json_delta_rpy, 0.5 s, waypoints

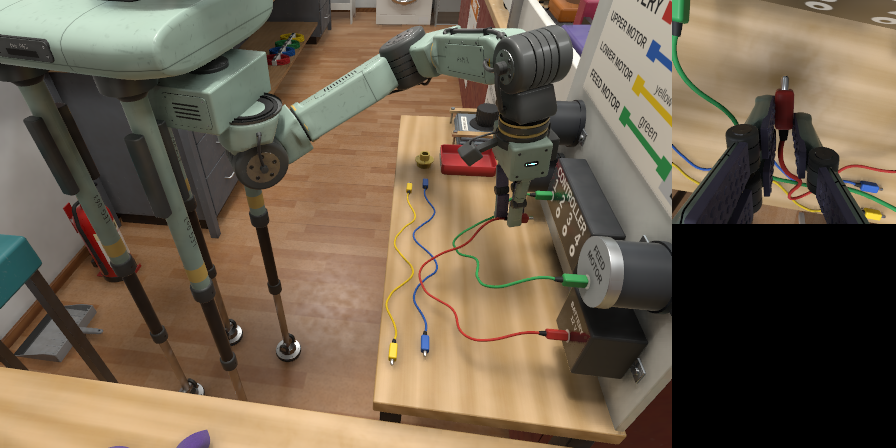R 723 -58 158, 13 6 -99, 38 -93 -1, 12. Base. Camera 658 -647 598, -29 70 -65, 94 35 -4

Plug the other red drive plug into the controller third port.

{"arm": {"position": {"x": 36.4, "y": 0.3, "z": -10.0}, "rotation": {"roll": -0.1, "pitch": -0.6, "yaw": -10.9}, "grip": 0.00}, "base": {"forward": -0.1, "left": 0.2, "turn_left": 0.0}}
